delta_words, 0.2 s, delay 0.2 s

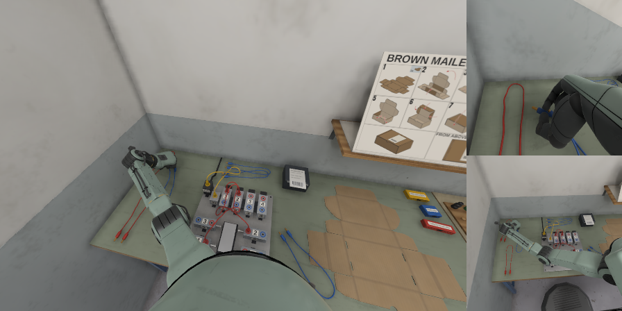R -373 722 618, -19 95 26, 78 -1 62, 0, tips 23 42 128, 25 66 131, 8 54 76, -13 51 68. Base. Head 7 46. Camera 755, 0 72 70, 100 0 0

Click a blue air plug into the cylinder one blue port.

R right 17 up 73 near 46 tipnear 5 ccw 8 tipright 12t503522488i505478485m500500500r500499500 B500500500
